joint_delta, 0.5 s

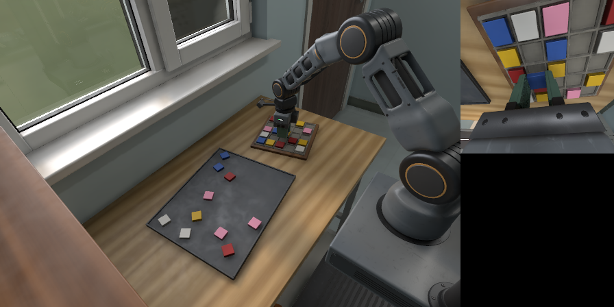R joints 18 43 95 0 43 -35, 528 -154 56, 0 0 -100, 28 -96 0, 29. Torso joints 479. Base. Camera 106 545 689, 54 -51 -67, -75 -66 -9

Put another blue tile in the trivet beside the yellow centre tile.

R498515503496478510495 B500500500
